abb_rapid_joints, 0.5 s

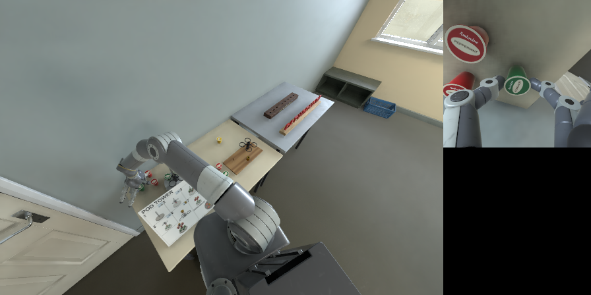R joints -24 77 24 64 -42 40 -92, 615 459 866, 9 17 -98, -72 70 6, 40, tips 0 -33 176, 30 124 158, 0 30 178, -30 124 157. Torso joints 956. Base. Camera 9 126 1818, 57 -26 -78, -41 -91 0
MoveAbsJ [-24.4,77.2,24.2,64.4,-42.2,39.7,-91.6], vmax, fine, tool0;
g_MoveTo 40.0;
Set_thumb [0.0,-32.9,175.7];
Set_index [30.3,123.7,157.7];
Set_middle [0.0,30.4,178.1];
Set_ring [-30.3,124.5,157.2];
Set_torso [955.6];
Set_base [0.0,0.0,0.0];

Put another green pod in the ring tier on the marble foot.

MoveAbsJ [-24.6,75.4,23.6,66.2,-41.7,39.2,-89.0], vmax, fine, tool0;
g_MoveTo 19.5;
Set_thumb [0.0,-21.3,172.5];
Set_index [30.3,109.2,169.0];
Set_middle [0.0,13.4,173.1];
Set_ring [-30.3,109.8,168.8];
Set_base [-0.1,0.0,0.0];
